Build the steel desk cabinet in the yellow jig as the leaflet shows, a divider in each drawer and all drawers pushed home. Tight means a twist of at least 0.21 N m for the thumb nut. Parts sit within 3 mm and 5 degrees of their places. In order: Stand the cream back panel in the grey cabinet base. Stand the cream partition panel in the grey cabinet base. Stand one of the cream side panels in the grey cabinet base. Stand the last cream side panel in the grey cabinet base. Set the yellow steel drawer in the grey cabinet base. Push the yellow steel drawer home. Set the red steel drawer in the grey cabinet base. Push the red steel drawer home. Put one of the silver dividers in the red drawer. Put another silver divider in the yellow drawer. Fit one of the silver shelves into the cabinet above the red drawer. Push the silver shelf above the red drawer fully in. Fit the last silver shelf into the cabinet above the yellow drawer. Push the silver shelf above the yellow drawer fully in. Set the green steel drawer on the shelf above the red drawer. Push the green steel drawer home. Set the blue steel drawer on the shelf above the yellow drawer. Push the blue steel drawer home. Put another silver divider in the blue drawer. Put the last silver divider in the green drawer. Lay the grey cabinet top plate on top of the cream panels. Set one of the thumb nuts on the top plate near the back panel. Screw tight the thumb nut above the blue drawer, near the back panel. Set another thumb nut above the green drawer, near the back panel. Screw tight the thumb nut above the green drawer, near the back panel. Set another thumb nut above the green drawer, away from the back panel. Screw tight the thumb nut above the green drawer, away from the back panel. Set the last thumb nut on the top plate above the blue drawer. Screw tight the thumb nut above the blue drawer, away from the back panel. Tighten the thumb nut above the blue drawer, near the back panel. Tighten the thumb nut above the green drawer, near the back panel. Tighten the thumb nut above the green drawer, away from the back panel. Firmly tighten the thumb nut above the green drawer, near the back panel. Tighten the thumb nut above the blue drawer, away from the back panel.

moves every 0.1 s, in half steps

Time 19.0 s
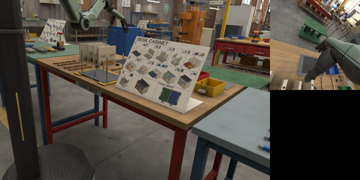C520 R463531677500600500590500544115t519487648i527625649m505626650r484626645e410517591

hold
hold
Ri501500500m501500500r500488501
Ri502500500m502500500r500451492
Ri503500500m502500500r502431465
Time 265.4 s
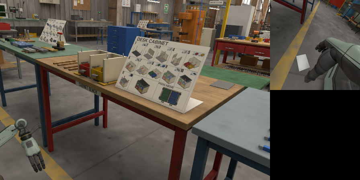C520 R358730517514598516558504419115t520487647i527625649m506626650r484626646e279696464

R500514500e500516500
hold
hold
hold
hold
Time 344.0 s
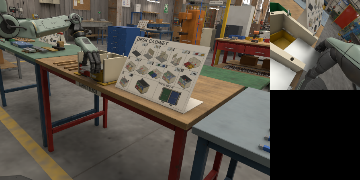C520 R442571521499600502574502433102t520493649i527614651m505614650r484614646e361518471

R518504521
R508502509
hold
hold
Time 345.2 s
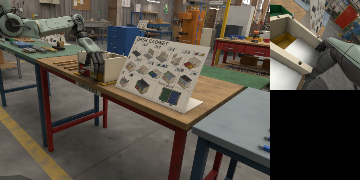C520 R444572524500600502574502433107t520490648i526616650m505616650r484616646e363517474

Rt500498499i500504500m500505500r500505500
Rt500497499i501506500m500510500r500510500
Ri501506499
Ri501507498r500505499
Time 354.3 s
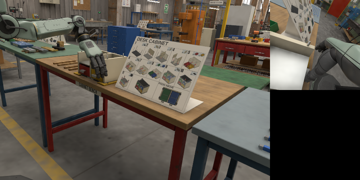C520 R452572515514598515558505419115t520487647i527625649m505626650r484626645e362519468

hold
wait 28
R487488484
R473474469500502500500
R466462452502504500500
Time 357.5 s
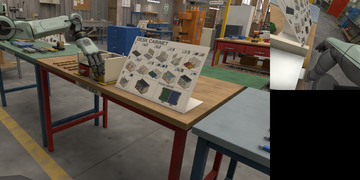C520 R448569511514598516557505418115t520487647i527625649m505626650r484626645e359520465

R463452438506508499500
R468444429507512497500
R471440424509514496500
R475438423511516496500
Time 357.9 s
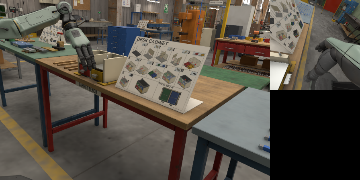C520 R442557497518596520551509414115t520487647i527625649m505626650r484626645e350522455

R477436423511516494500
R476436421509518494500
R477438423509518494500
R478442431509516494500
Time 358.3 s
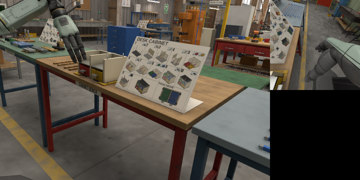C520 R436541478526593527539515409115t520487647i527625649m505626650r484626645e341522448

R480452441507514495500
R489472465
R498492490500504498500
hold
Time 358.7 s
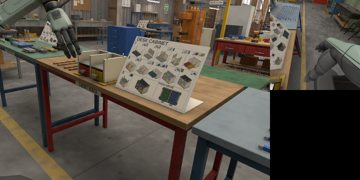C520 R434536472530591528535516408115t520487647i527625649m505626650r484626645e337522446

hold
R500500500
hold
hold
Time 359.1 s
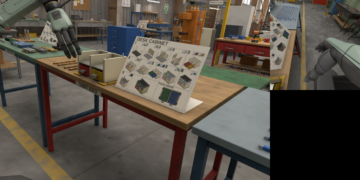C520 R434536472530591527535516408115t520487647i527625649m505626650r484626645e337522446

hold
B502500501
B507500505
B514500510
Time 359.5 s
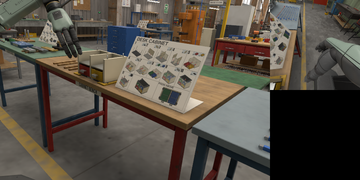C520 R435536474530591528535516408115t520487647i527625649m505626650r484626645e338522447

B521500516
B528501520
B535501525
R501500504 B540501528
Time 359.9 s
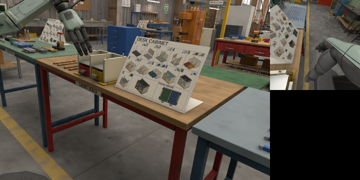C520 R443536491528591530542516411115t520487647i527625649m505626650r484626645e347522456

B545501531
B550502535
B554502539
B557502540
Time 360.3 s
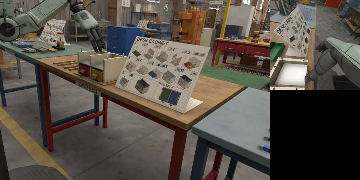C520 R452536519524591532552516416115t520487647i527625649m505626650r484626645e360522473

B560502542
B561503544
B562503545
B562503543
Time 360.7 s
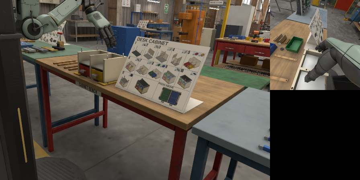C520 R460536555519591535563516424115t520487647i527625649m505626650r484626645e375522496

B562502542
B560502541
B557502541
B554502539
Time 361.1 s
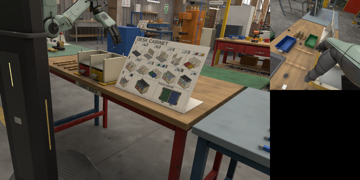C520 R462536590515592537572516432115t520487647i527625649m505626650r484626645e386522520

B550502536
B546502533
B541502528
B535501524
